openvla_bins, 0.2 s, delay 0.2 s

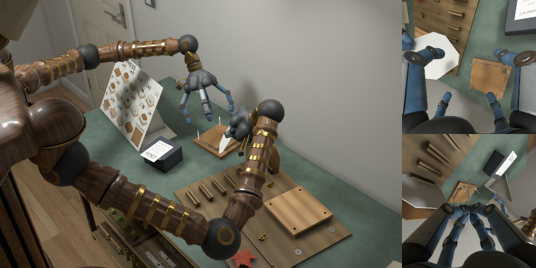R 123 -4 1605, -31 21 93, -37 -93 9, 4, tips 0 -11 179, 12 1 179, 0 12 179, -12 0 178. L 35 -80 1775, 30 94 16, -95 29 9, 152, tips 0 86 179, 85 0 179, 0 -85 179, -86 1 179. Base. Camera 1193, -5 -80 -60

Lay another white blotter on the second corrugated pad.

108 113 142 112 140 180 0 128 128 128 128 127 128 128 127 128 127 128 129 122 126 113 122 151 122 198 128 128 128 128 128 128 128 128 128 128 128 128 128 128 128
